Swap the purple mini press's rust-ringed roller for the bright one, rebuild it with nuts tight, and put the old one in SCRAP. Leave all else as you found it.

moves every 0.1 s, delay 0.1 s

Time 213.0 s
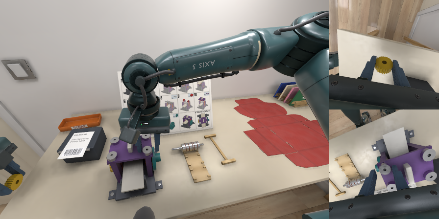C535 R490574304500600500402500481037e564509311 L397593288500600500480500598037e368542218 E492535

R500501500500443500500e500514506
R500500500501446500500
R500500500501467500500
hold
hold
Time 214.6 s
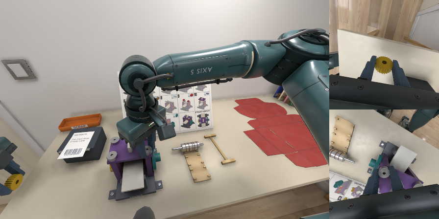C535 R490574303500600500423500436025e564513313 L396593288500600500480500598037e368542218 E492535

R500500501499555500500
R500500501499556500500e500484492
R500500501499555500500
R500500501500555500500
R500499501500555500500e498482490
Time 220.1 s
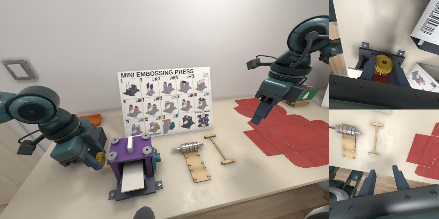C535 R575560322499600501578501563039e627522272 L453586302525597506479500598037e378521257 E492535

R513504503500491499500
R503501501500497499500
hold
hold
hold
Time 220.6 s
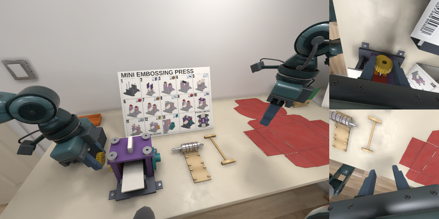C535 R580561323500600501569500572039e629526270 L453586302525597506479500598037e378521257 E492535

R500500500
L502500501
L506500502500500499500
L509500502
L509500501
L507500501
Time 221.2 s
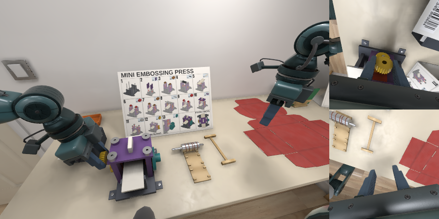C535 R580561323500600501569500572039e629526270 L457586303525597506479500598037e380520260 E492535

hold
hold
hold
L503500501
L506500502
L507500502
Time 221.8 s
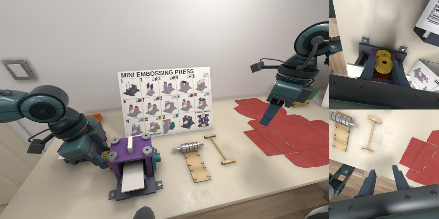C535 R580561323500600501569500572039e629526270 L458586303526596506479500598037e381520261 E492535

L506500501
hold
hold
hold
L500500500500500500515
hold
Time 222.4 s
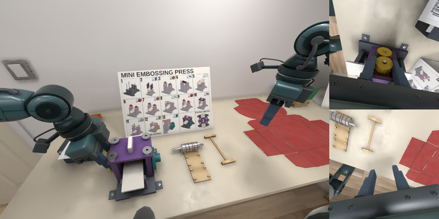C535 R580561323500600501569500572039e629526270 L460586304526596506479500598037e382520263 E492535

hold
hold
hold
hold
L498494500
L494484499
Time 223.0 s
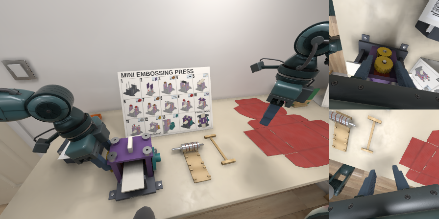C535 R580561323500600501569500572039e629526270 L460585304526597506479500598052e382519263 E492535

L492477498e495493487
L492478498e497492488
L498478500
L507477503499500501500
L521477508499500503500
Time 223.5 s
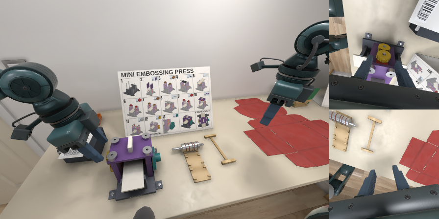C535 R580561323500600501569500572039e629526270 L459572304525597505479500598052e382514259 E492535

L538479514499500504500
L551483518499500505500e549472539
L557490519499500505500e557475539
L557496520500500505500e559483535
L556502520500500504500e560492532
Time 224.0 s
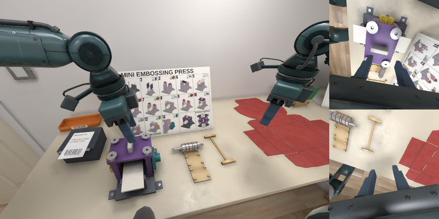C535 R580561323500600501569500572039e629526270 L485565314516599503479500598052e409502279 E492535

L557507520499500504500e562498528
L556513520499500504500e563505524
L553519520500500504500e563512521
L550525519500500504500e561518517
L545533517500500505500e557524513
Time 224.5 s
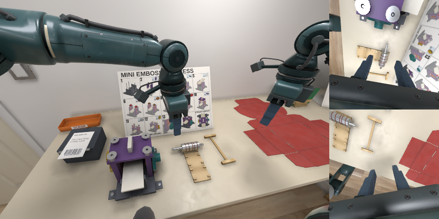C535 R580561323500600501569500572039e629526270 L515573324507600501479500598052e444506292 E492535

L537542515500499505500e551530510
L525542511500499503500e537528507
L512535506500500502500e521521505
L503523503
L500510501
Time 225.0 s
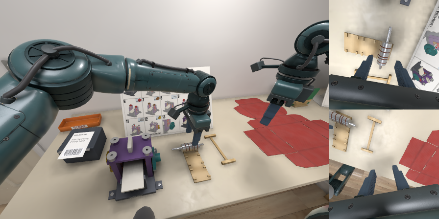C535 R580561323500600501569500572039e629526270 L527592329501600500479500598052e461519296 E492535

L500502501500500500500
hold
hold
L499507500500501501500
L499515500
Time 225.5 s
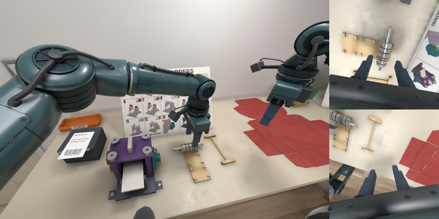C535 R580561323500600501569500572039e629526270 L527593329500600500479500598052e462520297 E492535

L500520499
L500520499
L500518500
L500514500
L500508500
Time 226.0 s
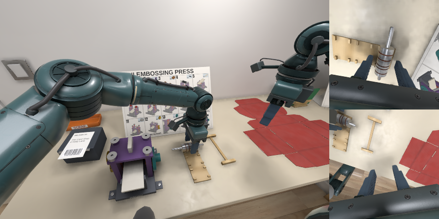C535 R580561323500600501569500572039e629526270 L527603329500600500479500598052e462525298 E492535

hold
hold
hold
L500499500500501500460
L500500500500501500460
L500500500500500500460
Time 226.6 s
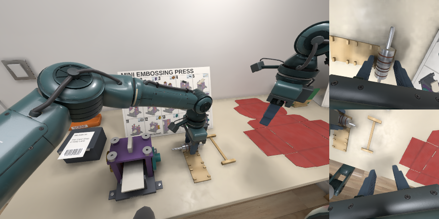C535 R580561323500600501569500572039e629526270 L527604329500600500480500598043e462526298 E492535

L500500500500500500462
hold
hold
L500494500
L500483500
L498469501501499500500
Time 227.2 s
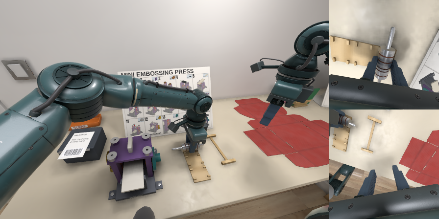C535 R580561323500600501569500572039e629526270 L527602329500600500480500598031e462524298 E492535

L495458501
L485453504502500500500
L471455508502500501500e474472494
L459459511502499501500e466473493
L453465513503499500500e461478493
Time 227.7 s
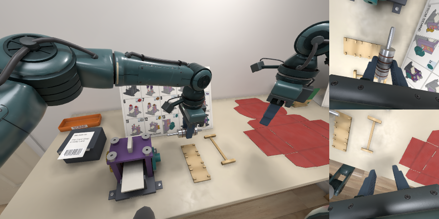C535 R580561323500600501569500572039e629526270 L520582331499600503480497598031e454514296 E492535

L449472514503499500500e458483492
L447477515502499501500e459488491
L445481515502499501500e460491490
L445485515502500501500e461495489
L443488516503500501500e461498488
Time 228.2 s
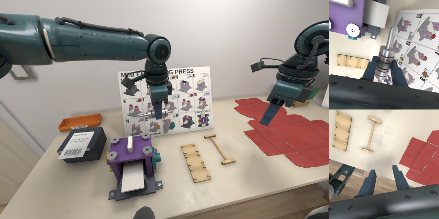C535 R580561323500600501569500572039e629526270 L489567339498600508478492597031e427505289 E492535

L442491516503499501500e463500488
L443493515503499501500e466502487
L442494516503499501500e468504487
L443496516502499501500e471506488
L443499516502499501500e474507488
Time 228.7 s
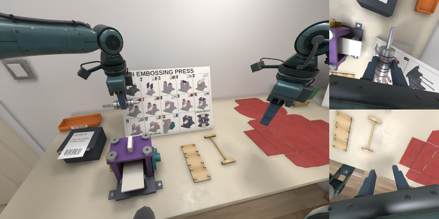C535 R580561323500600501569500572039e629526270 L457563348497599513477487596031e408507282 E492535

L442502515503499501500e475509488
L443503515503499501500e478510489
L444505515503500501500e481511492
L444508516503500501500e483512493
L445512515503499501500e486513495
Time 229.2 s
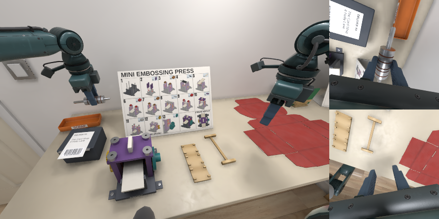C535 R580561323500600501569500572039e629526270 L425566356496598518476482595031e397513276 E492535

L445517515502499501500e488517497
L450522514503499501500e490517499
L455529513503499501500e492518501
L467531509e495518503
L482527505502500501500e496513501
